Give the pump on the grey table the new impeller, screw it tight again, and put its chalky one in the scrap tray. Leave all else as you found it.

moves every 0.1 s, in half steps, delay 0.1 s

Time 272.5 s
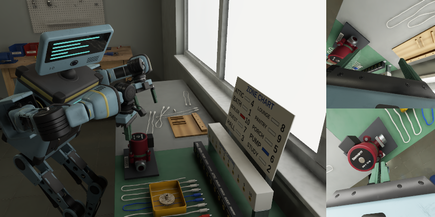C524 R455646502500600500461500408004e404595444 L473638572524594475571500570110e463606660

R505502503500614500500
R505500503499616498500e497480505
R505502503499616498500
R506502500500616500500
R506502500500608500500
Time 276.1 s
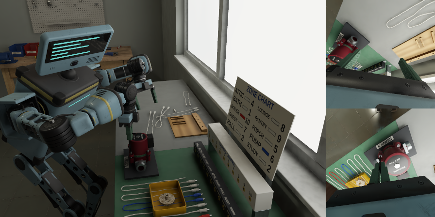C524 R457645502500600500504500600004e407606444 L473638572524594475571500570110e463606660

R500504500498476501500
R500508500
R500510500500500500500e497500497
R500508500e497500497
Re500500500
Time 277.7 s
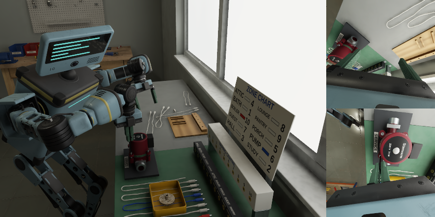C524 R456647501500600501593499536004e406604443 L473638572524594476571500570110e463607660

R496502501498616501500
R496502501500618500500
R496502501500618500500
R499502502500616500500e496486499
R499502502498616501500
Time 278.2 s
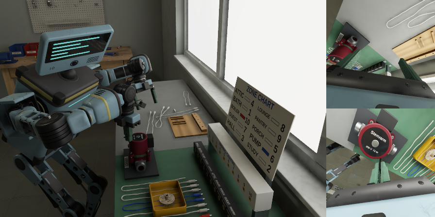C524 R455647501500600500574500432004e405602443 L473638572524594475571500570110e463606660

R499502504498616501500
R501502504500618500500
R501502504500616500500
R501502504500616500500e496482501
R503502503499618498500
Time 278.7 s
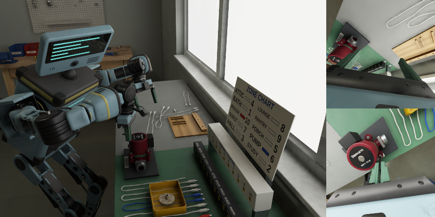C524 R455647502500600500472500404004e405598444 L473638572524594475571500570110e463606660

R503502503498618501500
R505502503500616500500
R504502501500618500500
R504502501500618500500e497482503
R504500499500608500500
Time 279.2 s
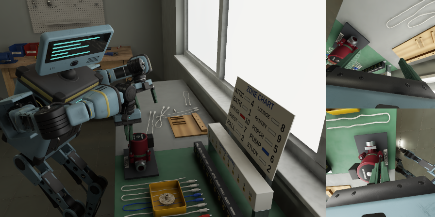C524 R456647503500600500402500482004e404594445 L473638572524594475571500570110e463606660

R502492499500566500500
R502486499500516500500
R500486500500456500500
R496494501500408500500
R496500499500386500500
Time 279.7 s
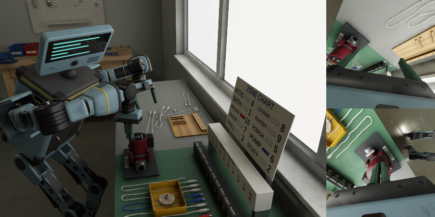C524 R456645503500600500402500518004e404591446 L473638572524594475571500570110e463606660

R498500499500384500500e501514496
R497500497500384500500
R497500497500382500500
R497500497500384500500e501512498
R499502496500384500500
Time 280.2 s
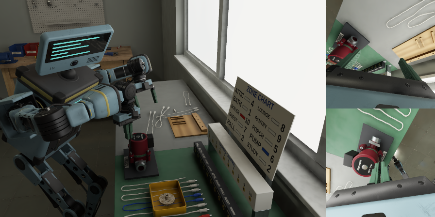C524 R455645503500600500438500421004e405596444 L473638572524594475571500570110e463606660

R499500498500384500500
R499500496500384500500
R501500496500382500500e502510499
R501502498500382500500
R501502498500382500500
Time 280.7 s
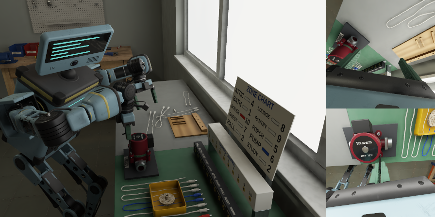C524 R455645502500600500542500409004e405600443 L473638572524594476571500570110e463606660

R503500497500384500500
R504500499500384500500e504508501
R504500501501382502500
R504500501501382502500
R504500501500384500500e502506501
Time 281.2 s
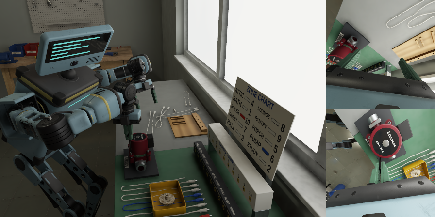C524 R456645501500600500600500498004e406603444 L473638572524594476571500570110e463606660

R502502501500384500500
R502502501500382500500
R502500501500384500500
R501500504500384500500
R499500504500382500500e503500503
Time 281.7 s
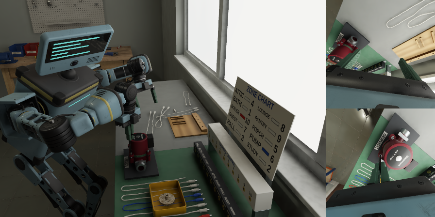C524 R457645502500600500547500588004e407606444 L473638572524594475571500570110e463606660

R499502504500392500500
R501502502500432500500
R500506500
R500506500500496500500
R500510500
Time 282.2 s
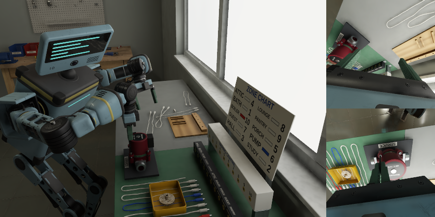C524 R457646502500600500475500597004e407607445 L473638572524594475571500570110e463606660

hold
hold
R501502498500550500500e496472499
R501502496500598500500
R499502496500614500500
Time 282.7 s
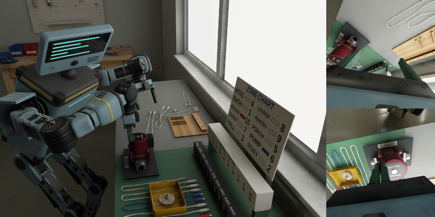C524 R457647502500600500489500599004e407605444 L473638572524594475571500570110e463606660

R499502496500616500500e497488497
R499502496500618500500
R497502497500618500500
R497502497498616501500
R498502499498616501500e496486499
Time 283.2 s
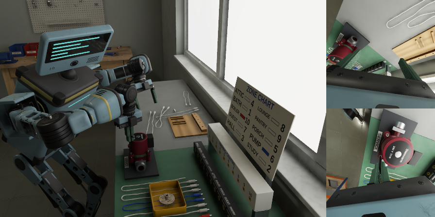C524 R457647501500600500584500555004e405602444 L473638572524594475571500570110e463606660

R496502499500616500500
R496502499499618498500
R496502501500616500500e496486499
R499502502500618500500
R499502502498618501500
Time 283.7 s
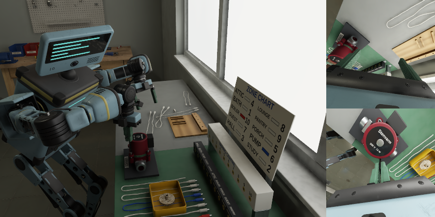C524 R456647501500600501587500450004e404599443 L473638572524594475571500570110e463606660

R499502502498616501500e499484504
R499502504500616500500
R499502504499616498500
R501502504499618498500e497482503
R503502503500618500500
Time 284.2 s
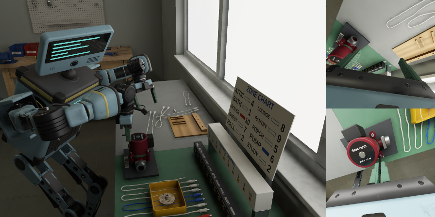C524 R455647502500600500495500400004e404595444 L473638572524594475571500570110e463606660

R503502503500616500500
R505500503500616500500
R505500503500616500500e498478507
R505500503500616500500
R504500501499616498500
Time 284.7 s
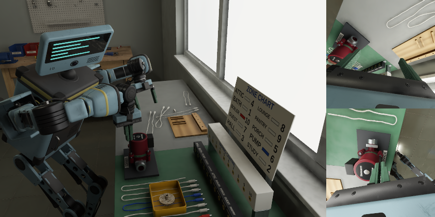C524 R456647503500600500408500460004e403590446 L473638572524594476571500570110e463606660

R504500501499610498500
R504492499500568500500
R502484499500516500500
R500486500500456500500e498498499
R496494501500406500500e501510496
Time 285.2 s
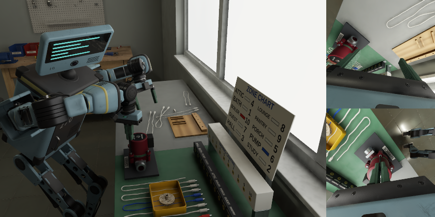C524 R456646503500600500405500531004e403586447 L473638572524594476571500570110e463606660

R496500499500386500500
R496502499500384500500
R495502497500384500500e500516494
R497500497500384500500
R499500496500384500500
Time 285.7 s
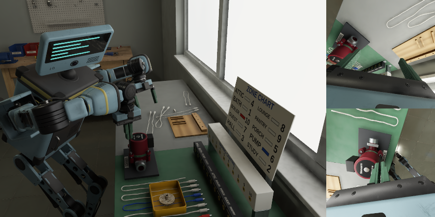C524 R455645503500600500423500436004e403590445 L473638572524594476571500570110e463606660

R499500496500384500500
R499500496500384500500e501514496
R499500496500382500500
R501502498500384500500
R503502497500382500500e501516496
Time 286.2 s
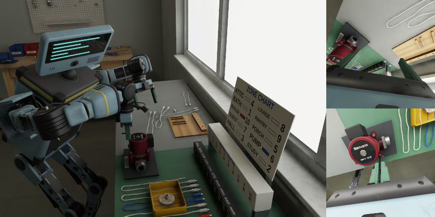C524 R455645502500600500522500402004e404595444 L473638572524594475571500570110e463606660

R503500497500384500500
R503500497500384500500
R503500497500382500500e502508499
R504502499500382500500
R504500501500384500500
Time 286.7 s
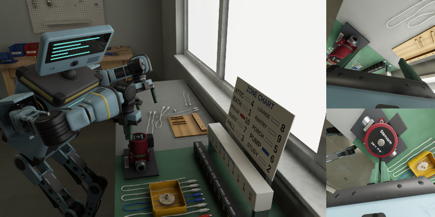C524 R456645501500600500597500476004e405599443 L473638572524594475571500570110e463606660

R502502501500384500500
R502500501500384500500
R503500503500382500500e507508504
R501500504500382500500
R501500504500382500500
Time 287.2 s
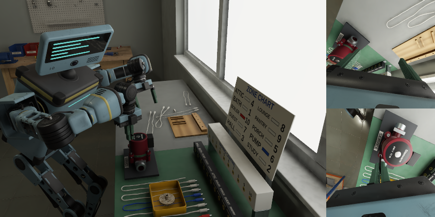C524 R457645501500600500565499576004e406603444 L473638572524594476571500570110e463606660

R501502504498384501500e505506505
R501502504500392500500
R501502502500432500500
R500504500
R500508500
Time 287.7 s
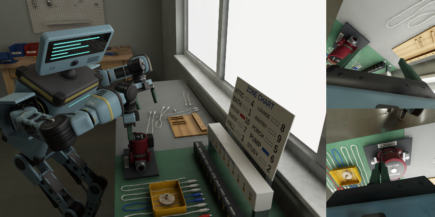C524 R457646502500600500476500597004e407605445 L473638572524594475571500570110e463606660

R500510500500500500500
R500508500
hold
hold
R499502498500548500500
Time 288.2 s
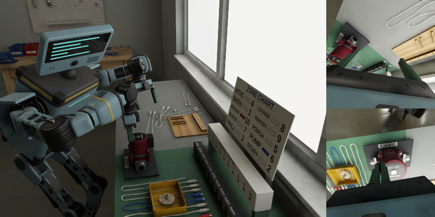C524 R457647502500600500474500597004e407606445 L473638572524594475571500570110e463606660

R499502496500598500500e495492495
R499502496500616500500
R499502496500618500500
R499502496500616500500e495486495
R497502497500616500500
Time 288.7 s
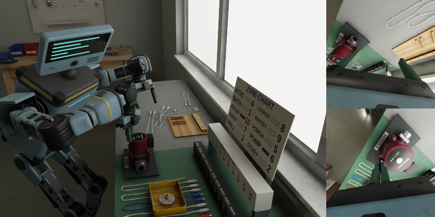C524 R457647502500600500561500579004e406604444 L473638572524594475571500570110e463606660

R497502497500616500500
R498502499500618500500
R496502499500618500500
R496502501500616500500e496486499
R496502501500616500500
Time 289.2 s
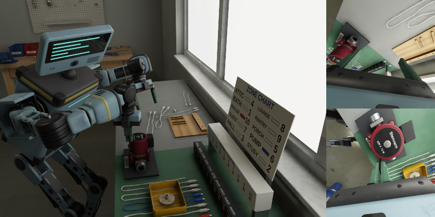C524 R456647501500600500598500481004e405602443 L473638572524594475571500570110e463606660

R497502503500618500500
R499502502500618500500
R499502502500618500500e499486502
R499502504500616500500
R501502504500616500500
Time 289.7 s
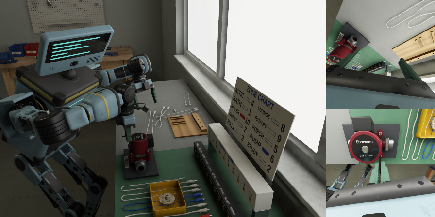C524 R455647502500600500527500404004e404598443 L473638572524594475571500570110e463606660

R501502504500618500500e500480506
R503502503500616500500
R503502503500616500500
R505500503500618500500
R505500503500618500500
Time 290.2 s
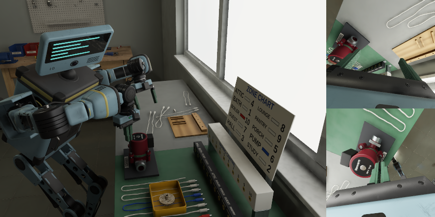C524 R455647503500600501426501433004e404594444 L473638572524594475571500570110e463606660

R505500503500616500500e500480508
R504500501500616500500
R504500501500610500500
R504492499500568500500
R502484499500514500500
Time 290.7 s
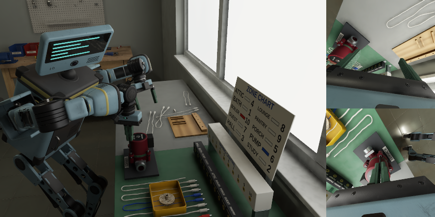C524 R456647503500600500404500529004e404589446 L473638572524594475571500570110e463606660

R498486501499454498500
R496496501499408498500e499506496
R496500499500388500500
R497500497500384500500
R497502497500382500500
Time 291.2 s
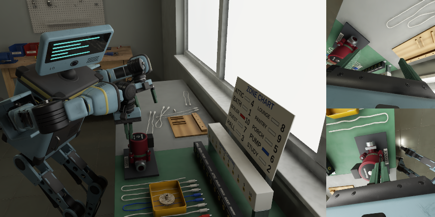C524 R456645503500600500406500465004e403590445 L473638572524594475571500570110e463606660

R497500497498384501500
R497500497498384501500e501514496
R498500499500382500500
R499500498500384500500
R501502496500384500500e501512498
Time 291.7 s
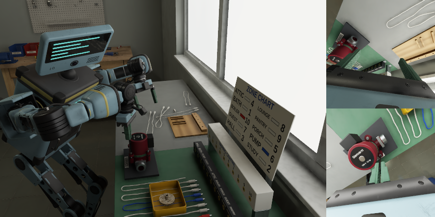C524 R455645502500600500489500401004e404595444 L473638572524594475571500570110e463606660

R501502496500384500500
R501500496500382500500
R501500498500382500500
R503502497500384500500e502510499
R504500499500384500500
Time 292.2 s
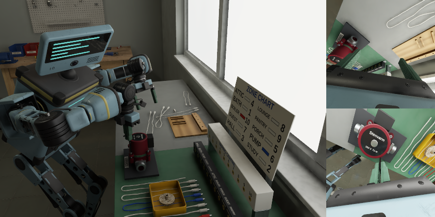C524 R455645501501600500584500445004e404599443 L473638572524594475571500570110e463606660

R504500499500382500500
R504500501500382500500
R504500501500384500500e505506505
R502500501498384501500
R503500503500384500500
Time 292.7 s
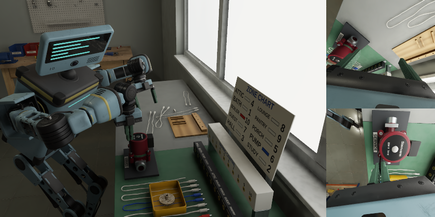C524 R457645501501600500586499550004e405602444 L473638572524594475571500570110e463606660

R503502503501382502500
R501502504500382500500
R501500504500382500500e502506501
R499500502500390500500
R499502502500432500500
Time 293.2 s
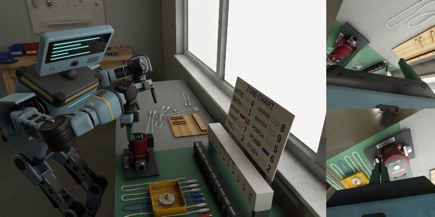C524 R457646502500600500494500600004e407605444 L473638572524594476571500570110e463606660

R500504500
R500508500500496500500
R500510500
R500508500
hold
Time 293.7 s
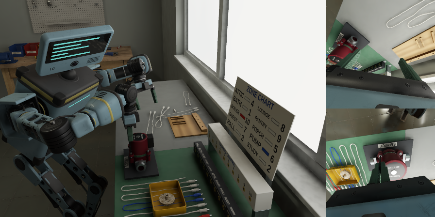C524 R457647502500600501474500597004e407607444 L473638572524594475571500570110e463606660

hold
R499502498498550501500
R501502496498600501500e498492499
R499502496500616500500
R499502496500616500500
R497502497500616500500e495486497
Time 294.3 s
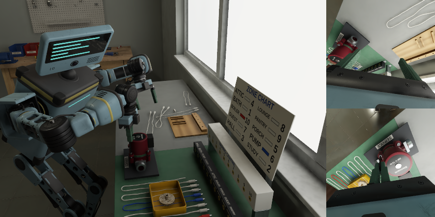C524 R457647502500600500532500595004e407606444 L473638572524594475571500570110e463606660

R497502497500616500500
R497502497500616500500
R498502499500618500500
R496502499498618501500
R496502501498616501500e496486499 Le501500502
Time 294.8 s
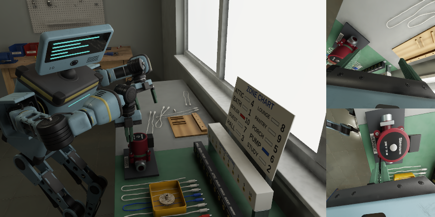C524 R456647501500600501599500514004e405603443 L473638572524594475571500570110e463606660

R496502501500614500500
R496502501500614500500
R499502502500614500500
R499502502500612500500e499486502
R499502502498594501500
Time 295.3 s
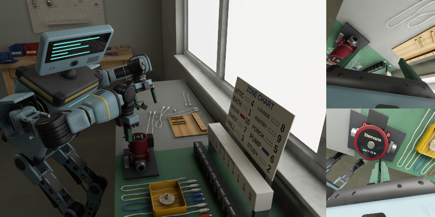C524 R455647502500600500559500419004e405601443 L473638572524594475571500570110e463606660

R501502502498570501500
R501502502500558500500
R501502502500554500500
R501502502500554500500
R501502502500554500500e499486502
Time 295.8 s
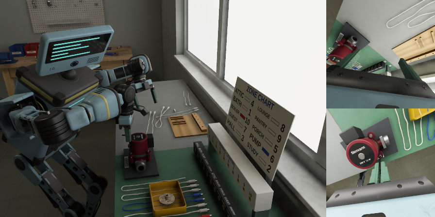C524 R455647502500600500493500400004e404598443 L473638572524594475571500570110e463606660

R501502502500554500500
R502502501500556500500
R502502501500554500500
R502502501500554500500
R502502501500554500500
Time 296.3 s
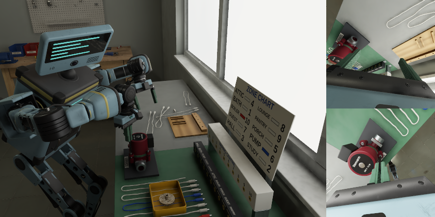C524 R455648503500600500444500417004e404596444 L473638572524594476571500570110e463606660

R502502501500554500500
R502502501500556500500
R502502501500556500500
R502500501500554500500
R502500499500554500500
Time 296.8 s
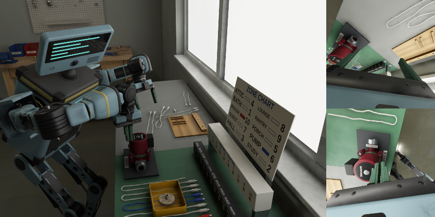C524 R456648503500600500410500455004e404594445 L473638572524594475571500570110e463606660

R502500499500556500500e499490502
R502500499500554500500
R502500499500542500500
R502500499500528500500
R502500499500520500500
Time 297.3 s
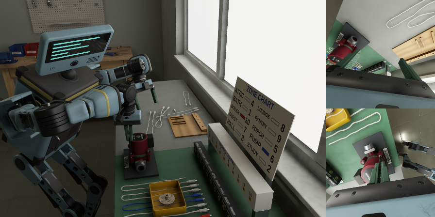C524 R456648503500600500400500501004e404592445 L473638572524594475571500570110e463606660

R502500499500518500500
R502500499500520500500
R502500499500520500500
R501500498502520499500
R499500498502520499500
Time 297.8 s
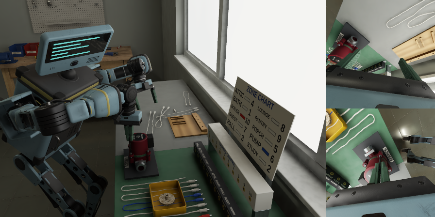C524 R456648503500600500402500518004e404592446 L473638572524594475571500570110e463606660

R500500500500520500500
R500500500500498500500
hold
hold
hold
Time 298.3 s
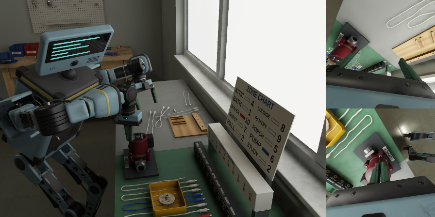C524 R456648503500600500403500525004e404592445 L473638572524594475571500570110e463606660

hold
R500490500
R500482500498492501500
R498478501498450501500
R494480502500406500500
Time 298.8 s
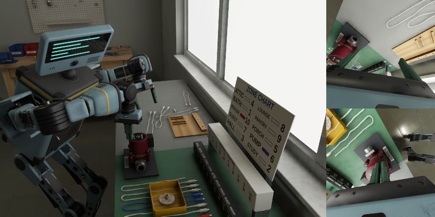C524 R456645503500600500402500518004e404591446 L473638572524594475571500570110e463606660

R492490500500386500500
R487498499500384500500
R486500502500382500500e496508493
R485500504501384502500
R484500508501384502500
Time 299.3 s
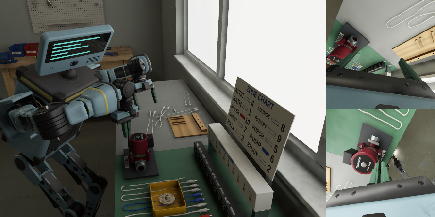C524 R453643503500600500438500422004e404594444 L473638572524594475571500570110e463606660

R484502510500382500500
R485500514500382500500
R486500518500384500500
R490500523501382502500e510510508
R494500524501382502500e514508513
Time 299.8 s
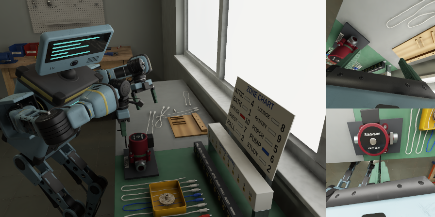C524 R449643507500600500542500409004e405598444 L473638572524594476571500570110e463606660

R498500525500382500500e517510516
R501500527500382500500e516514514
R505500526501382502500e520512522
R509500527501384502500e520512522
R513500526502384499500e518512522
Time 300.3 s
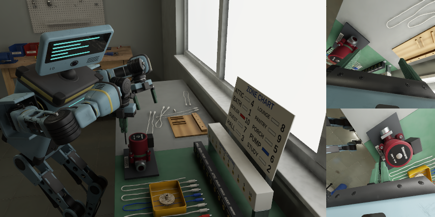C524 R450643514500600500600500499004e410601449 L473638572524594476571500570110e463606660

R512500522500384500500e518512522
R511500518500384500500e516508521
R513502517500386500500
R512500513501386502500
R509500510501386502500
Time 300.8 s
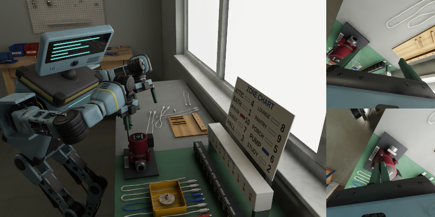C524 R453643520500600500547500588004e414604454 L473638572524594475571500570110e463606660

R506500507500386500500
R503502505500388500500
R501500502500424500500
R500500500500470500500
hold
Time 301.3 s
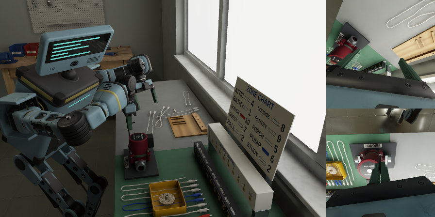C524 R454643521500600500462500593004e417607457 L473638572524594475571500570110e463606660

R500500500
R500500500500500500500e497492497
R500506500e497492497
R498512501e497494497
R498514501e497494497
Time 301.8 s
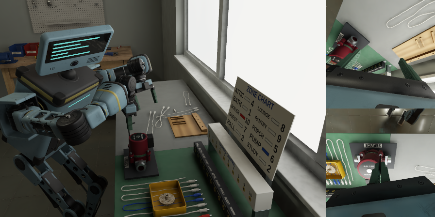C524 R454644521500600500461500592004e416606456 L473638572524594475571500570110e463606660

R500512500e498488499
R500512500e497492497
R500512500
R500508500
hold
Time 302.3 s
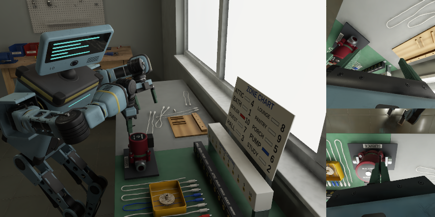C524 R454647521500600500461500592004e416605455 L473638572524594476571500570110e463606660

hold
R501502498500548500500
R501502498500598500500
R501502496500616500500
R499502496500616500500
R499502496499616498500e494488493
